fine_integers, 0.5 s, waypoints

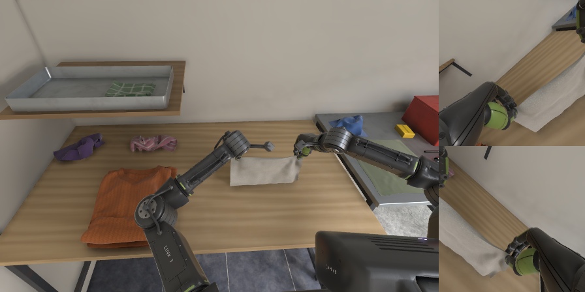R 601 -130 167, 14 2 -99, 98 11 14, 0, tips 18 43 123, 24 57 126, 4 56 126, -12 50 121, -27 51 109. L 602 114 166, 15 -1 -99, -98 11 -15, 0, tips 16 -46 121, 20 -60 125, 5 -58 124, -13 -55 122, -28 -57 109. Base. Camera -46 231 777, 76 -6 -65, -6 -100 1
60070,-13031,16652,20335,22662,1596,0,1824,4332,12264,2380,5710,12589,391,5630,12554,-1227,4974,12146,-2724,5143,10947,60151,11378,16576,-20264,22618,-1616,0,1625,-4627,12107,1950,-6042,12517,466,-5831,12437,-1256,-5501,12171,-2773,-5680,10908,0,0,0

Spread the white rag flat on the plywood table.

56128,-12991,13457,19694,22449,2465,0,1900,6792,11028,2019,3929,11789,472,4746,12099,-1227,5012,12147,-2717,5138,10948,56215,11348,13312,-19623,22482,-2509,0,1883,-6590,11089,2047,-4499,11967,481,-5188,12149,-1257,-5492,12171,-2771,-5714,10909,0,19,2
